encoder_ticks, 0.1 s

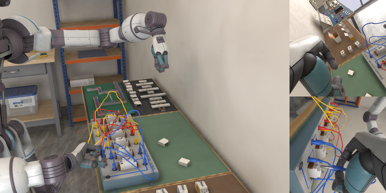R joints 11 50 -20 111 121 -43 -142, 574 -174 140, 78 51 -37, -47 86 20, 0, tips 23 43 132, 27 70 134, 9 55 79. L joints 82 49 -59 92 95 -73 -22, 721 201 390, 3 -3 -100, -48 88 -4, 9, tips 24 -37 134, 26 -79 135, 9 -55 93. Torso joints 569. Base. Camera 1005 -1167 843, -24 89 -38, 97 24 -4
2178,2620,1823,3306,3420,1553,435,0,23,43,132,27,70,134,9,55,79,2983,2610,1372,3099,3133,1219,1795,9,24,-37,134,26,-79,135,9,-55,93,569,0,0,2048

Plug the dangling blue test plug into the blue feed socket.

2180,2596,1806,3271,3411,1548,410,0,27,63,122,32,51,123,9,56,79,2962,2671,1387,3125,3168,1211,1763,9,24,-37,134,26,-79,135,9,-55,93,569,0,0,2048
